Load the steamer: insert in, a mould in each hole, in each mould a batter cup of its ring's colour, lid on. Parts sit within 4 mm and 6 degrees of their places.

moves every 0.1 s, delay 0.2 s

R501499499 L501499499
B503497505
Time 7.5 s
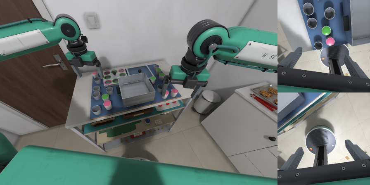C548 R542574313500600500600500491110e633532297 L438576344499600500600501491110e361532294

B511491516
B523483532
B534475547
B543469558
R502501501 L502500501 B548465565
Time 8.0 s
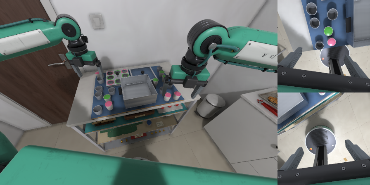C547 R542574314500600500600500491110e634532298 L439576345499600500600501491110e362532296

B550464568
B547466566
B543469561
B536474551
B527480537
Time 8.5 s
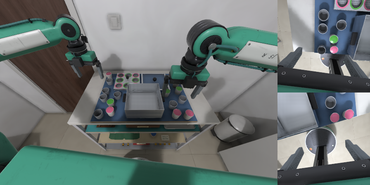C548 R542574313500600500600500491110e632532291 L438576344499600499600501491110e360532295

B515488521
hold
hold
hold
hold
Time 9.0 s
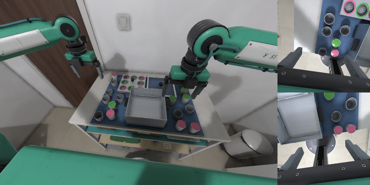C548 R542574313500600500600500491110e633532296 L438576344499600500600501491110e361532293

hold
hold
hold
hold
hold
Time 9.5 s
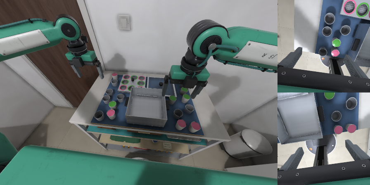C548 R542574313500600500600500491110e633532296 L438576345499600499600501491110e361532294

hold
R509507503500504500500 L508504507500503500500
R518516508500509500500 L516510516500507500500
R528524512500513500500 L524515524500510500500
R533529515500516500460 L528519529500512500500
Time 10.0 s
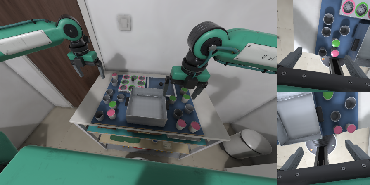C548 R545577315500600500599500485110e636534295 L442578348499600499599501486110e364532298

R536532515500517500460 L530521531500513500500
R536532516500517500464 L531521532501513500460e532503531
R535532516501517500500e519517477 L531521532501512500460e534503530
R535533516501518500500e516515478 L531520532501513499460e535505529
R535533516500517500500 L530521532501513499463
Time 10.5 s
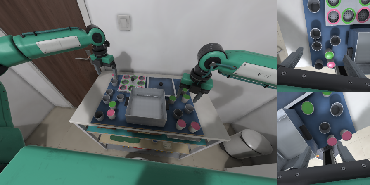C548 R561592323500600499591500459067e645543286 L455588363499600499594501466094e375534310

R534534516500517500500 L530522533501513499500
R531533514501517500500 L530522533501512500500
R527530512501517500500 L530522532501512500500
R519525509500514500500 L529523532501513499500
R512520505500510499500 L528523531501513499500e542515519
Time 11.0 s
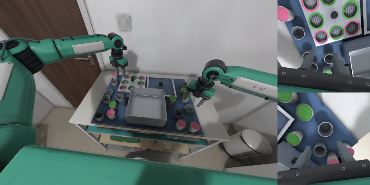C548 R579611332500600500573500432067e653552275 L471601381499600499583500445046e394539324

R505511502501506499500 L526523529501513499500e541514516
L523523525501512500500
R499498498500500500500 L516521518501511500500
L510517512501508499500
R498499499 L503509506501504499500
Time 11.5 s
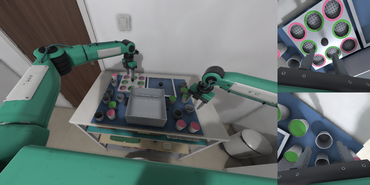C548 R584618335500600500563500423067e654556272 L485614397499600500568500427046e414547334

L500502501
hold
L499499498500500500500
hold
hold
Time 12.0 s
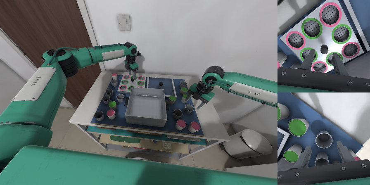C548 R583618335500600500564500423067e654556273 L486617399500600500564500423046e418550335

R499498499
L498498498
R498498499
hold
hold
hold
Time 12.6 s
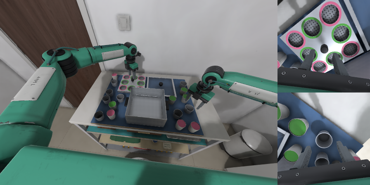C548 R583618335500600500564500423067e654556273 L486617399500600500564500423046e418550335

L500510500
L500521500
L500525499
L499521499
L499515499e505507502
L499509499
